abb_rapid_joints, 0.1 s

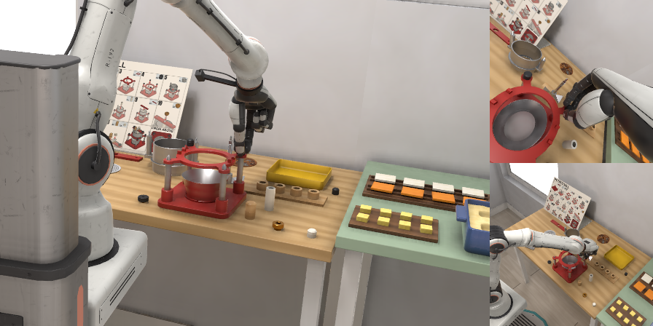R joints 30 13 110 33 32 -70, 622 -221 144, 4 -1 -100, 100 0 4, 7, tips 22 52 176, 35 79 178, 8 81 178, -14 62 79, -31 60 72. Torso joints 486. Base. Camera -944 -441 596, 95 13 -30, 16 -98 8
MoveAbsJ [29.6,12.9,110.3,32.9,31.7,-69.8], vmax, fine, tool0;
g_MoveTo 7.3;
Set_thumb [21.9,51.6,176.1];
Set_index [34.6,79.0,177.6];
Set_middle [8.5,81.4,177.8];
Set_ring [-14.4,61.6,79.0];
Set_little [-31.1,59.7,72.1];
Set_torso [485.7];
Set_base [0.0,0.0,0.0];

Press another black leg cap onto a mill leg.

MoveAbsJ [29.6,12.9,110.1,31.9,32.3,-69.1], vmax, fine, tool0;
g_MoveTo 8.7;
Set_thumb [22.0,50.5,176.1];
Set_index [34.7,80.5,177.7];
Set_middle [9.1,82.9,177.8];
Set_ring [-15.0,61.6,79.0];
Set_little [-30.4,59.5,72.3];
